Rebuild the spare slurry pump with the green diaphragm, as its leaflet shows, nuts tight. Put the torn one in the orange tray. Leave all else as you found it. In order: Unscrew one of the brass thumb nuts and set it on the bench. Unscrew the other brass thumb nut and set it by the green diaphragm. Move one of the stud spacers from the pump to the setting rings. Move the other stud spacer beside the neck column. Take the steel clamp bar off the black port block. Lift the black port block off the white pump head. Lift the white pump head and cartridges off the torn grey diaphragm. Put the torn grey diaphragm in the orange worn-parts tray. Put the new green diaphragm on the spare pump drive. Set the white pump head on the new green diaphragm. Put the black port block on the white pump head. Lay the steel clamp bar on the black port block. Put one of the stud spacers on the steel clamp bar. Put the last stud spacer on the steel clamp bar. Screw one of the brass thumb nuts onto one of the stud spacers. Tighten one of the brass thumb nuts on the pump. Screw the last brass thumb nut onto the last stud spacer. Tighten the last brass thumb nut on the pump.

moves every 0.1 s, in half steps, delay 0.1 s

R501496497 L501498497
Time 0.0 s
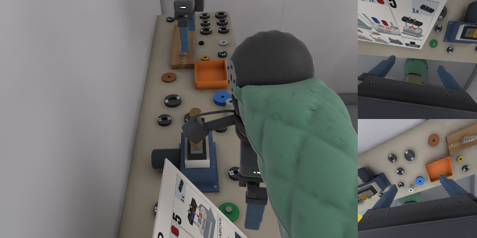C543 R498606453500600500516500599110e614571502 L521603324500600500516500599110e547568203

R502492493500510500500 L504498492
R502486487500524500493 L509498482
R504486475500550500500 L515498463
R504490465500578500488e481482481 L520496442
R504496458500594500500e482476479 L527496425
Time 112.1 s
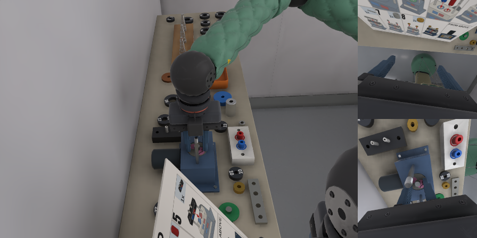C543 R500640381500600500600500499028e579582480 L534603284500600500516500599110e572579169

hold
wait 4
R503486501
R505474502
R523468511
R547470524
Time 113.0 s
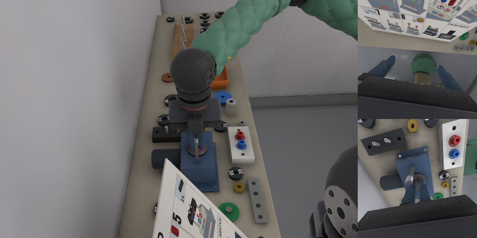C543 R500639381500600500600500499012e579581480 L534603285500600500516500599110e572579169

R570482541e544498542
R581492556e560504555
R578498570e569514563
R567500582e570520560
R550504593e571526558
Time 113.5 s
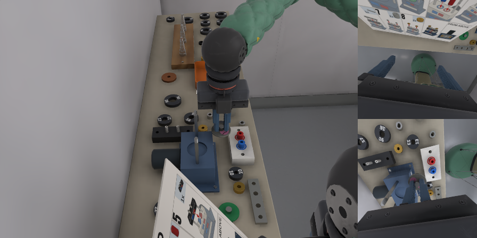C543 R518634393499600500600501499012e595580494 L534603285500600500516500599110e572579169

R533504599e569526552
R517504602
R505502604
R495504606
R488504604e543520525
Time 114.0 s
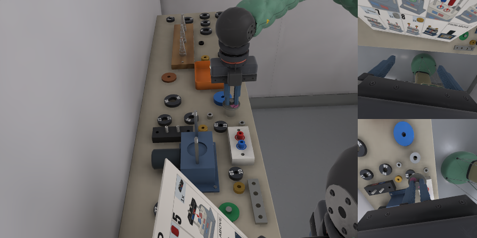C543 R525636420500600500600500499012e615587508 L534603285500600500516500599110e572580169

R485506603e536516519
R483504601e531518517
R483504602e526518514
R483504603e524518513
R483504603e520514510
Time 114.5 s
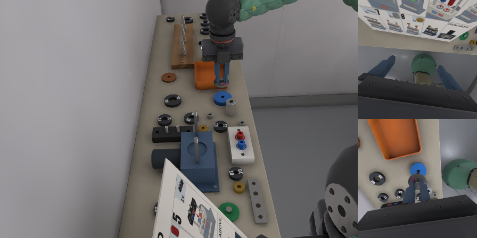C543 R521638448500600499600500499012e628592515 L534603285500600500516500599110e572579169

R482504600
R482504593
R486508579
R491512554
R497514529
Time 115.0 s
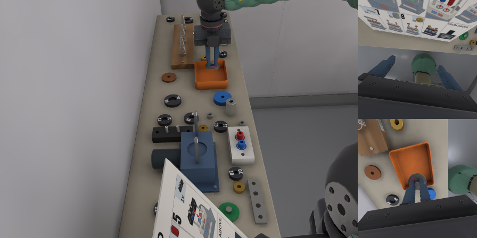C543 R516640475500600499600500499012e634597518 L534603285500600500516500599110e572580169

R499508509
R500500500
hold
hold
hold
hold
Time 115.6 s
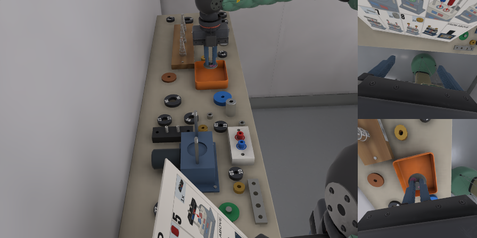C543 R515643479500600500600500499012e635598518 L534603285500600500516500599110e572580169

R502494495
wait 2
R501496497
hold
R501498497
R501506497
R501516497
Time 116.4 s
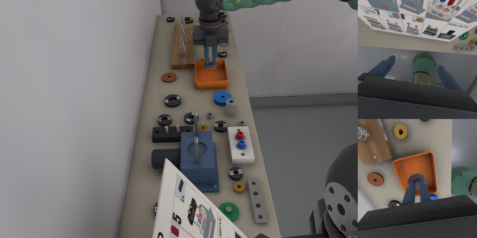C543 R515643478500600500600500499012e635598518 L534603285500600500516500599110e572580169

R502532499
R502542499e489508498
R502540499
R501526497
R503518497
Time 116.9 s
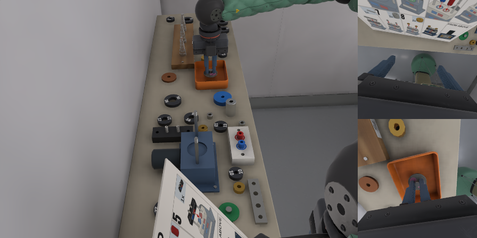C543 R515652478500600500600500499012e635600519 L534603285500600500516500599110e572579169

R501510497
R502504499
hold
hold
R501496497500500500516
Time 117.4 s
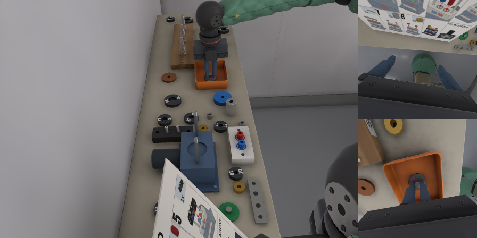C543 R515656478500600500600500499012e635601519 L534603285500600500516500599110e572579169

hold
hold
hold
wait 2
R503484497
R502468493502498499500
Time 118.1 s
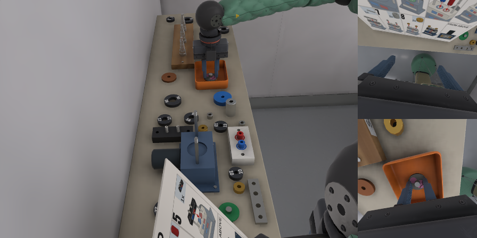C543 R515656478500600500600500499028e635601519 L534603285500600500516500599110e572579169

R502448476502490499500
R503438454503482501500
R505444430504474501500e468476486
R507458417504468501500e460474482
R505472411504466501500e457478481
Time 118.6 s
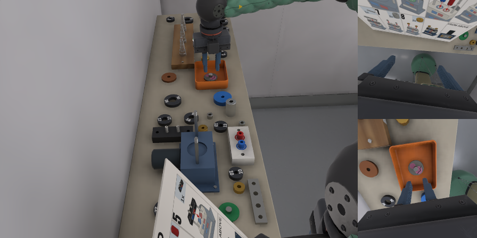C543 R515644469500600502599500512028e632597517 L534603285500600500516500599110e572579169

R504484409504466501500e455482480
R507492411504464501500
R506494409503464503500
R507500411503466503500
R507504411505464502500
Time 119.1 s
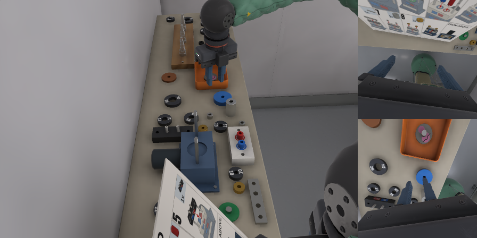C543 R516640445497600506590500543028e623592513 L534603285500600500516500599110e572580169

R507506411503464501500e445488471
R505506413503466501500e450486473
R505504411503466503500
R507506413503466503500
R506506415501466504500
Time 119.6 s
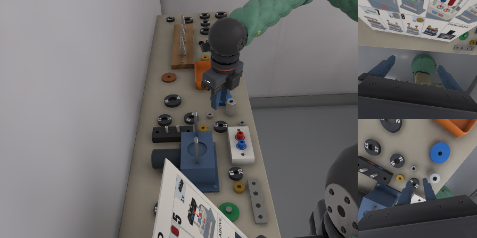C543 R517642423493599508573499568028e610589506 L534603285500600500516500599110e572580169

R507506411502464506500e445494464
R507506411502464506500e444494462
R505506413501466504500e444496460
R505506413501466504500e443498459
R507506413501464504500e444498456
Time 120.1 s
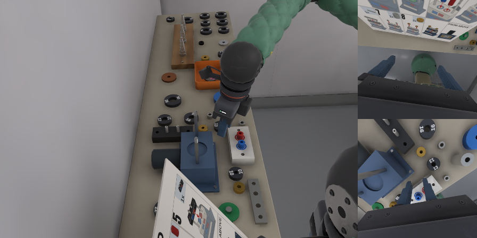C543 R518645397486599507544500590028e597587497 L534603285500600500516500599110e572579169

R505506413499464504500e446500455
R504504414500464506500
R502502415500466506500
R503504412499466504500
R501504413499464504500e449502450
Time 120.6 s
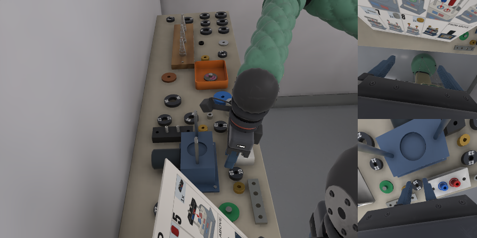C543 R519647373480598503512499599028e583586486 L534603284500600500516500599110e572580169

R499504418498466505500
R497502418498466505500
R493504426499468504500
R495510449499478504500
R498516475499490503500
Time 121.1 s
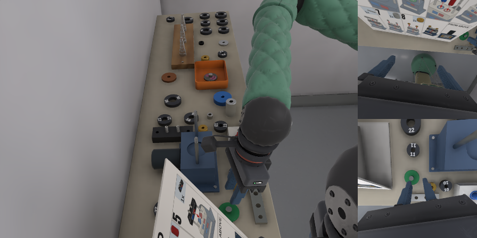C543 R518648350477597496480499598028e570586472 L534603284500600500516500599110e572579169

hold
R503502501
hold
hold
hold
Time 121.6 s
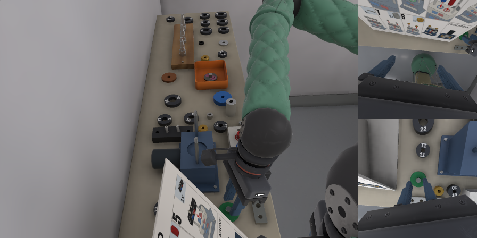C543 R517651347476597494476500597028e568588470 L534603285500600500516500599110e572579169

hold
hold
hold
R503496503
R502498506
R502498506
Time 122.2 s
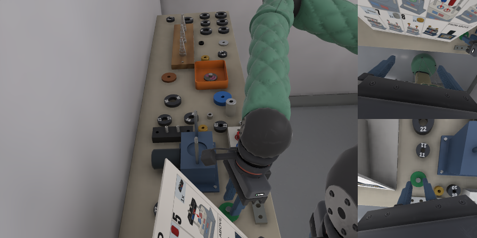C543 R517651347476597494476500597028e568588470 L534603284500600500516500599110e572579169

hold
hold
R503498501
R499508503
R497518503
R498520501
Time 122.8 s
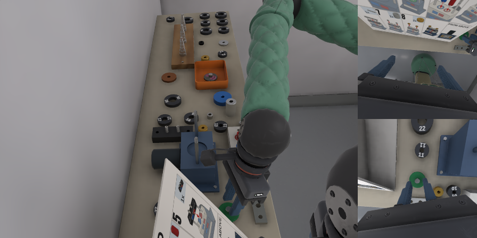C543 R517653348476597494476500597028e569589470 L534603284500600500516500599110e572579169

R500516500
R503508501e497504497
Re497502497
hold
R503498501500500500472
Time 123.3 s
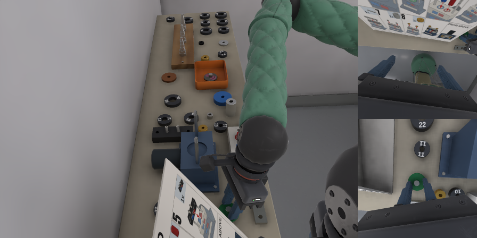C543 R516656348476597494476500597028e568590470 L534603284500600500516500599110e572579169

hold
hold
hold
hold
hold
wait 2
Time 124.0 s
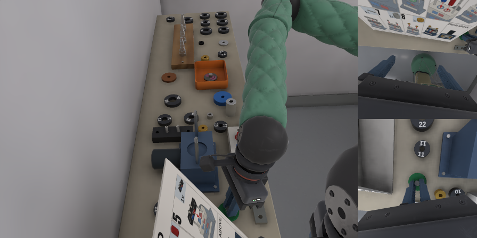C543 R517656348476597494476500597012e568590470 L534603284500600500516500599110e572579169

R501484502
R502470506
R505452520500502500500
R509438537500506500500
R511432560500510500500
R508438578500514500500e549480548
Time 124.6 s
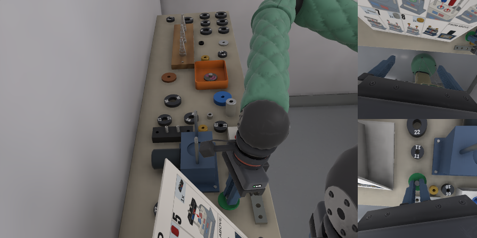C543 R517647352476597495478500597012e572586474 L534603284500600500516500599110e572579169

R495444587500516500500e551484548
R479450586500518500500e544492542
R456462575500518500500e526500525
R438476564500518500500e508506510
R432492549500516500500e496510501
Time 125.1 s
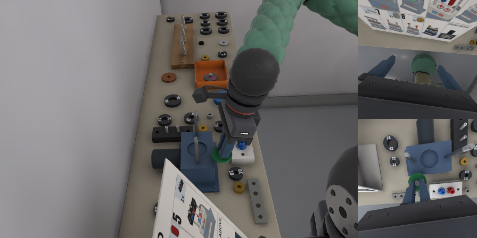C543 R513633373475597498492500600012e585582486 L534603285500600500516500599110e572580169

R440506536501512502500e487512492
R466516518
R490520508
R501512502500500500500
R503502501
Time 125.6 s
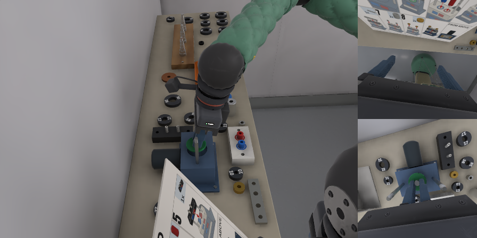C543 R500636381475597500501500600012e584584486 L534603285500600500516500599110e572579169

hold
hold
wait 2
R504502501
R504508501
R504512501
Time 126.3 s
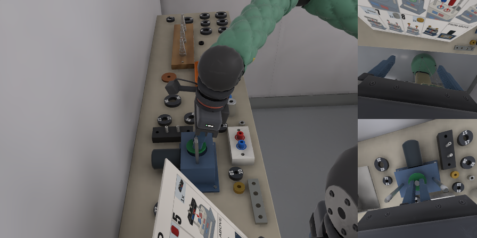C543 R500637381476597500501500600012e584584486 L534603285500600500516500599110e572579169

R503510501
R503506501
R503504501
R503502501
hold
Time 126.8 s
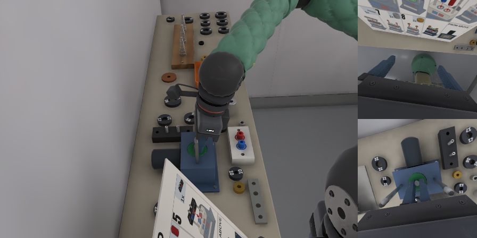C543 R500640381476597500501500600012e583586486 L534603285500600500516500599110e572579169

hold
R503498503500500500516
hold
hold
hold
R503498501
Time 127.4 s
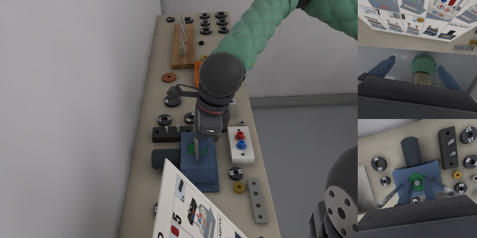C543 R501640381475597500501500600028e584586486 L534603285500600500516500599110e572579169

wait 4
R503486501
R503470501
R503446501500502500500
R505426502500504500503e500468489
R508410504499510498500e504458488
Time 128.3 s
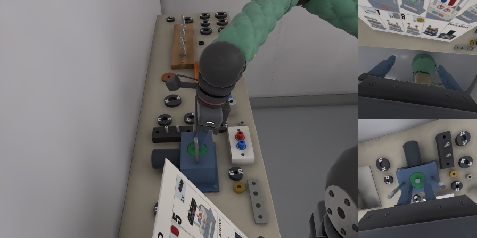C543 R501634381476597501502500600028e584584486 L534603285500600500516500599110e572579169

R513400506499518498507
R520404510501530496500
R529418515500540494507
R536442519497554492500e510464492
R541474521497562491507e510476499
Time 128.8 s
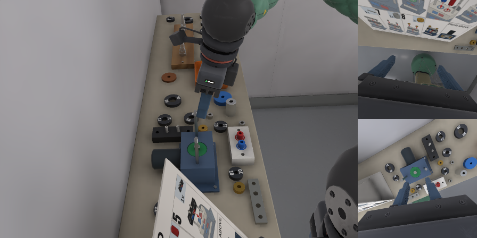C543 R506609383480598506529500596042e587571483 L534603284500600500516500599110e572580169

R544500523494566489500e510490503
R544520523494568489508e510502511
R544536523493566492500e512512517
R544548523492566494507e514520523
R544556523492566494500e518526526
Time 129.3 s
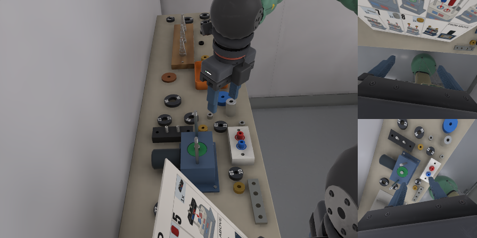C543 R517613389493599508579500561064e593567487 L534603285500600500516500599110e572579169

R546564522490568495506e521530529
R541570520490562495500e520536531
R539580520490558497500e520540531
R528580513493542498500e511540524
R520576510496528499500e502542516
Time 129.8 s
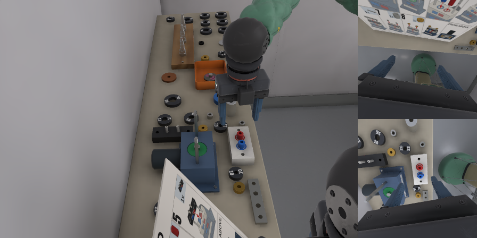C543 R528633394500600502600500508070e600575495 L534603285500600500516500599110e572580169

R510554505498514501500e497530510
R505532502498504501503e494518502
R503512501
hold
R502496499
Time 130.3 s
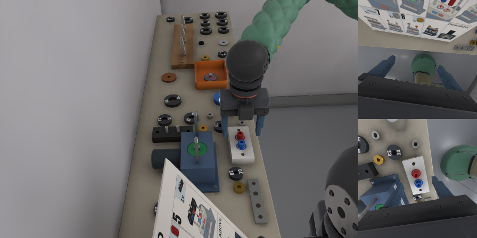C543 R529644395500600500600500498073e601581498 L534603285500600500516500599110e572580169

R502498499
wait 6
R502498499
hold
hold
hold
R503510501
R503524501
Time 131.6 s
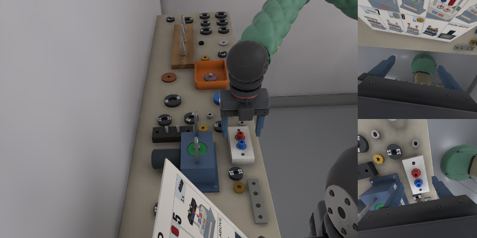C543 R529644395500600500600500498073e601581498 L534603285500600500516500599110e572580169

R503542501
R503552501
R503544503
R503526501
R503510501
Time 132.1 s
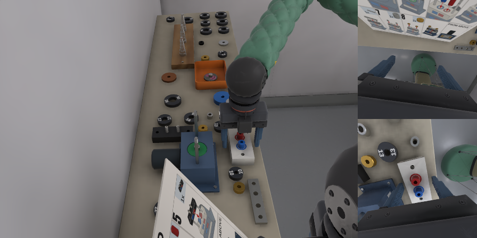C543 R529655395500600500600500498073e599586499 L534603285500600500516500599110e572580169

hold
hold
R502498499500500500460
R502498499500500500460e491498493
R503498501500500500460e494496494
R503496501500500500460
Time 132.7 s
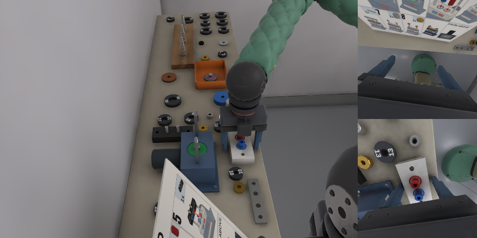C543 R529657395500600500600500498069e599586499 L534603285500600500516500599110e572580169

R503496501500500500490
R503496501500500500490
R503496501500500500490
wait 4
R502486499
R500470500
R500444500
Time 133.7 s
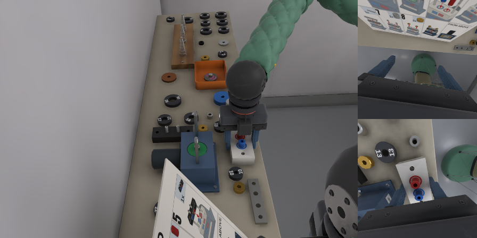C543 R529655395501600500600499498056e599586499 L534603285500600500516500599110e572580169

R497420499
R492404494e497462486
R485402493e491458480
R474400488e482460472
R464404483e473462465
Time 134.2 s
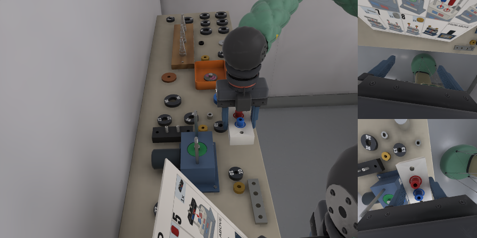C543 R527636394500600500600500499056e600577497 L534603285500600500516500599110e572579169

R453416476e465466459
R441424472e452470449
R430442465e443478441
R426458465e440484438
R431476467e444492443
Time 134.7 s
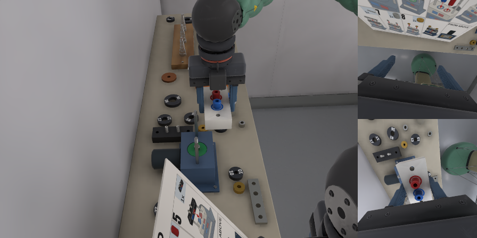C543 R510614386501600500600499499056e591567485 L534603285500600500516500599110e572580169

R446496474e452502453
R472512487
R492518496
R501512504
R503502503
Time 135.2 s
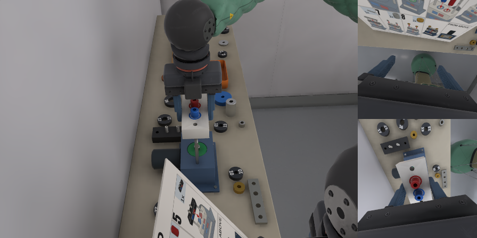C543 R500616381501600500600499498056e583567477 L534603285500600500516500599110e572579169

hold
hold
R502504499
R503512501
R503518501
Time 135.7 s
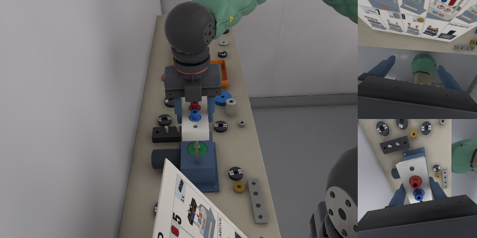C543 R500617381500600500600500499056e582567477 L534603284500600500516500599110e572579169

R503522501
R503536501
R503550501
R503558501e487528500
R503556501e487526498
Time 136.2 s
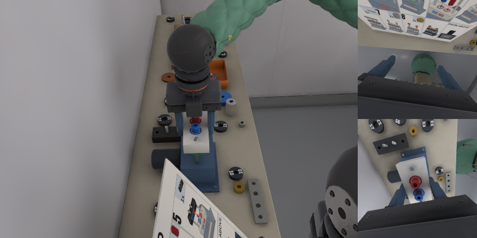C543 R500628381501600500600499498056e581572478 L534603285500600500516500599110e572579169

R503546501e487526498
R503530501e489522500
R503518501e490516497
R503512501
R503506501
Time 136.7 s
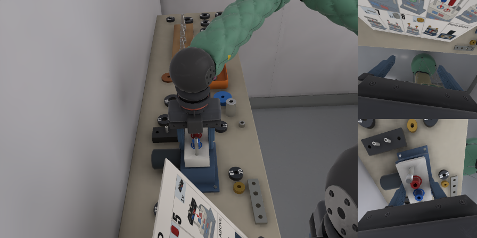C543 R500639381500600500600500498056e580576479 L534603285500600500516500599110e572579169

hold
hold
R503498501500500500516
hold
hold
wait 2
